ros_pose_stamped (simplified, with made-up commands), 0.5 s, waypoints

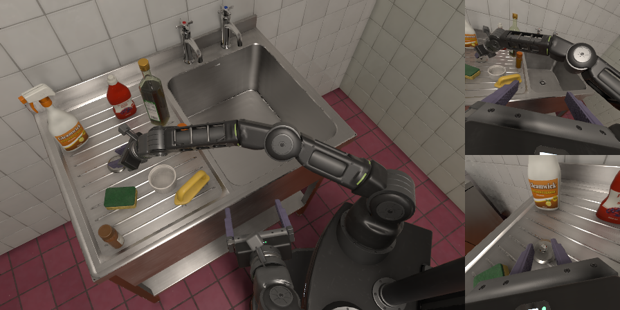R 875 -106 324, 72 8 -69, 11 -99 1, 42. L 376 -21 533, 40 -77 -50, -86 -50 7, 110. Camera 333 254 1265, 17 -47 -87, -93 -36 1
right_pose: {position: {x: 0.8750, y: -0.1061, z: 0.3242}, orientation: {x: -0.916, y: -0.054, z: -0.396, w: 0.020}}
right_gripper: {position: 0.0415}
left_pose: {position: {x: 0.3764, y: -0.0205, z: 0.5332}, orientation: {x: 0.758, y: -0.417, z: 0.417, w: 0.278}}
left_gripper: {position: 0.1100}

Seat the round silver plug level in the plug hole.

right_pose: {position: {x: 0.8835, y: -0.1052, z: 0.3068}, orientation: {x: -0.915, y: -0.053, z: -0.399, w: 0.022}}
left_pose: {position: {x: 0.3764, y: -0.0205, z: 0.5332}, orientation: {x: 0.758, y: -0.417, z: 0.418, w: 0.278}}
